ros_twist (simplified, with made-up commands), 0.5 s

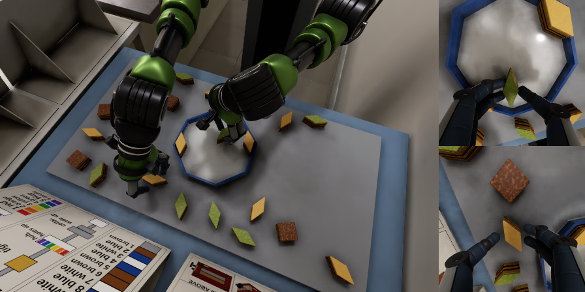R 683 -105 44, 0 0 -100, -99 11 0, 39, tips 0 -29 146, 12 27 146, -12 27 147. L 496 13 57, 0 0 -100, -47 -88 0, 19, tips 0 18 145, 12 -19 146, -12 -17 146. Base. Camera 783 116 587, -41 -17 -90, -39 92 0

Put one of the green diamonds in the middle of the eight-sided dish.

right_twist: {linear: {x: 0.002, y: 0.001, z: -0.002}, angular: {x: 0.00, y: 0.00, z: 0.00}}
right_gripper: {position: 0.034}
right_thumb: {thumb_x: 0.000, thumb_y: 0.010, thumb_z: 0.000}
right_index: {index_x: 0.000, index_y: -0.008, index_z: 0.000}
right_middle: {middle_x: 0.000, middle_y: -0.008, middle_z: 0.000}
left_twist: {linear: {x: -0.001, y: 0.000, z: -0.011}, angular: {x: 0.00, y: 0.00, z: 0.00}}
left_gripper: {position: 0.004}
left_thumb: {thumb_x: 0.000, thumb_y: 0.000, thumb_z: 0.000}
left_index: {index_x: 0.000, index_y: 0.000, index_z: 0.000}
left_middle: {middle_x: 0.000, middle_y: -0.002, middle_z: 0.001}
cmd_vel: {linear: {x: 0.000, y: 0.000}, angular: {z: 0.000}}
